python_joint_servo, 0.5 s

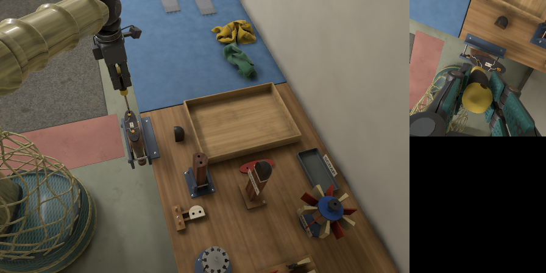R joints 131 17 64 108 126 70 54, 608 93 314, 0 -1 -100, 36 -93 1, 31. Torso joints 642. Base. Camera 808 -522 983, 5 53 -85, 100 -2 5
arm.servo_j([2.290, 0.292, 1.115, 1.884, 2.194, 1.224, 0.948])
arm.gripper.move(0.031)
torso.move(0.642)
base.move(0.000, 0.000, 0.000)

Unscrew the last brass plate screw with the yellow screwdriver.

arm.servo_j([2.464, 0.188, 0.909, 1.884, 2.403, 1.061, 1.950])
arm.gripper.move(0.000)
